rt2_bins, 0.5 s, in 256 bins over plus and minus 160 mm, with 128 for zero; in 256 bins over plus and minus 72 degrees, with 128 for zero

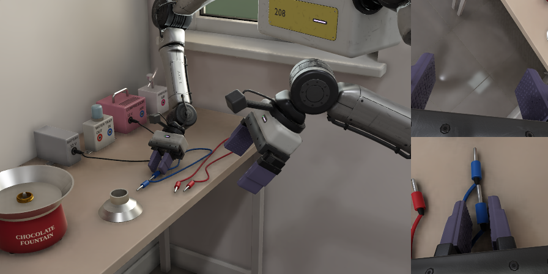R 275 -339 27, 76 37 -53, 44 -90 0, 22. L 480 255 333, 46 -40 -79, -46 -87 18, 94. Base. Camera 1053 905 769, -55 -73 -41, -79 61 -2

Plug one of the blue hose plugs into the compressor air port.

0 128 128 126 128 128 128 254 128 128 128 128 128 128 0 128 128 128
